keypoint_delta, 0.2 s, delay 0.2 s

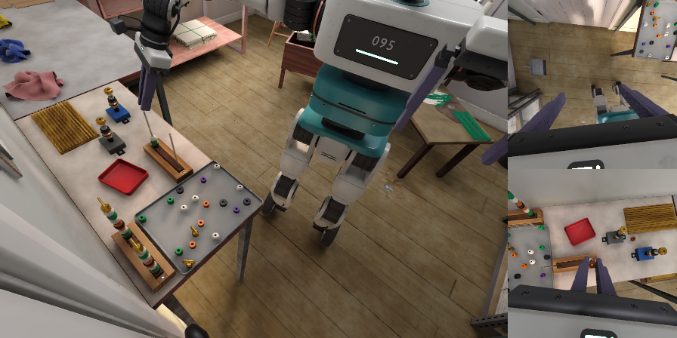R -270 467 573, -32 93 -20, -52 0 86, 16. L 338 273 294, 0 100 0, -87 0 49, 128. Base. Camera 667, 6 79 61, 100 -8 0

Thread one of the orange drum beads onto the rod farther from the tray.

R491512494498501504502501496 L500500500
